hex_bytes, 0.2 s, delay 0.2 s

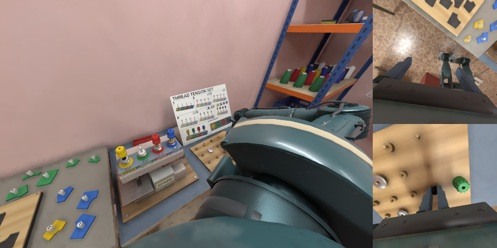R 263 530 492, 0 100 -1, 86 1 52, 13. L -436 229 -158, 0 100 0, 63 0 78, 110. Base. Head -51 37. Camera 1341, 0 60 80, 100 0 0

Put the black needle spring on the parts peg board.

800800800800800800C67800800800800800800000800800800800800
